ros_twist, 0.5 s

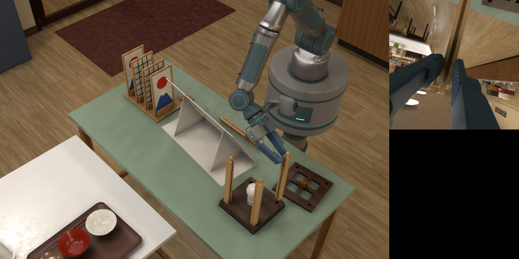R 576 68 272, 28 79 -55, -94 35 2, 18. Base. Camera 1639 243 1467, -63 -31 -71, -43 90 -1

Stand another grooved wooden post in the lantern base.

twist: {linear: {x: 0.008, y: -0.002, z: -0.023}, angular: {x: 0.00, y: 0.00, z: 0.00}}
gripper: {position: 0.010}
cmd_vel: {linear: {x: 0.000, y: 0.000}, angular: {z: 0.000}}
